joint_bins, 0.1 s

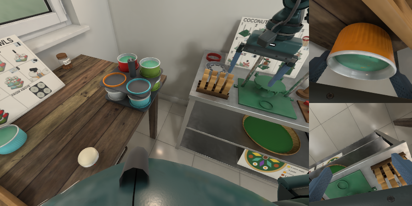R joints 96 69 -76 103 -83 108 -99, 420 -359 247, 0 0 -100, 70 71 0, 110. L joints 85 90 -119 42 -95 43 -124, 214 899 55, -2 59 -81, -100 -2 0, 103. Torso joints 325. Base. Camera 109 -7 492, 67 -8 -74, -11 -99 0

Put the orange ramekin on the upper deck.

128 128 128 128 128 128 128 255 136 136 145 138 110 143 126 216 128 128 128 128
